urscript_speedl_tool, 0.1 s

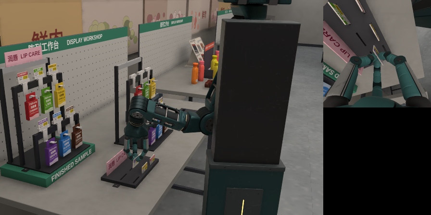R -85 608 1195, -3 100 0, 16 0 -99, 0, tips 0 -7 152, 10 6 153, -6 4 152. Base. Camera 700, 1 32 95, 100 -3 0

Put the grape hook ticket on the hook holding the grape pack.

speedl(in_tool([0.065, -0.182, -0.109, 0.00, -0.05, 0.04]), a=5)
rq_move(255)
set_thumb([0.000, 0.000, 0.000])
set_index([0.000, 0.000, 0.000])
set_middle([0.000, 0.000, 0.000])
set_base([0.000, 0.000, 0.00])
